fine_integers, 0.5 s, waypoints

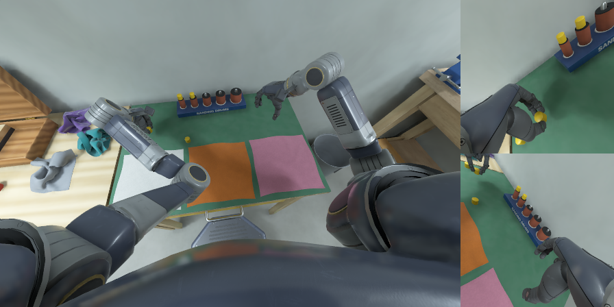R 506 -210 962, 0 0 -100, 87 49 0, 70, tips 15 4 125, 24 89 125, 6 89 125, -10 40 66, -22 39 59. L 561 281 870, 0 0 -100, -100 -7 0, 14, tips 15 -30 124, 24 -58 126, 6 -60 125, -10 -41 57, -21 -40 52. Base. Head -8 61. Camera 99 -10 1395, 48 -7 -87, -14 -99 0
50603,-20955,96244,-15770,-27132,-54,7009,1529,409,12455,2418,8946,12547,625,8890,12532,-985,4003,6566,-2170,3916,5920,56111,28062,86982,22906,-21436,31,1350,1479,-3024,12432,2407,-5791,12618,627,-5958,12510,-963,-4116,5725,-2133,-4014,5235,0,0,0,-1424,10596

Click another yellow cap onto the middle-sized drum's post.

50594,-21018,96222,-15796,-27045,-8,7019,1442,484,12450,2415,8962,12546,621,8890,12531,-987,4015,6521,-2129,3929,5826,58044,24500,95015,22903,-21422,24,0,1696,-4514,11970,2202,-4829,12295,594,-5250,12211,-1025,-4269,5587,-2146,-4141,5120,-21,13,0,-1424,10596
